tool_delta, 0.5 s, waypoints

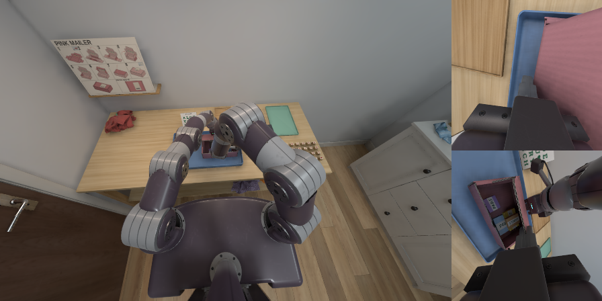R -37 678 486, -5 67 74, -4 -74 67, 2. L -49 812 638, 24 94 25, 6 25 -97, 0. Base. Camera 1680, 0 85 52, 100 0 0

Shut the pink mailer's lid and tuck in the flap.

R500487507461501500498 L500501500500500500501 B500500500
